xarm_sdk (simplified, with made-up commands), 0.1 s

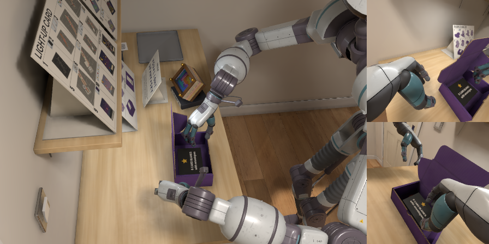R 619 -9 918, 2 10 -99, 88 47 7, 53, tips 21 21 153, 30 94 154, 6 94 154. L 723 248 941, -27 -56 -78, -95 30 11, 52, tips 22 -22 154, 30 -94 154, 6 -94 155. Base. Camera 775 1030 2063, -6 -70 -71, -100 8 1
right.set_servo_cartesian([618.6, -8.9, 917.8, 176.1, -4.7, 118.2])
right.set_gripper_position(376)
right.move_thumb(21.4, 21.3, 153.0)
right.move_index(29.7, 94.4, 154.4)
right.move_middle(6.1, 94.2, 154.3)
left.set_servo_cartesian([723.3, 247.6, 940.7, 172.0, -37.8, -102.7])
left.set_gripper_position(372)
left.move_thumb(21.5, -21.9, 153.6)
left.move_index(29.8, -94.4, 154.2)
left.move_middle(5.6, -94.2, 154.7)
base.move(0.0, 0.0, 0.0)

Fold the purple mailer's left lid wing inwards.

right.set_servo_cartesian([637.3, 7.3, 895.9, 175.9, -4.0, 117.4])
right.set_gripper_position(373)
right.move_thumb(21.3, 21.5, 153.0)
right.move_index(30.1, 94.1, 154.3)
right.move_middle(5.9, 94.6, 154.5)
left.set_servo_cartesian([774.2, 229.1, 940.1, 169.6, -41.6, -99.9])
left.set_gripper_position(368)
left.move_thumb(21.1, -22.3, 152.7)
left.move_index(29.8, -94.0, 154.2)
left.move_middle(5.6, -94.3, 154.6)
base.move(0.0, -0.1, 0.0)
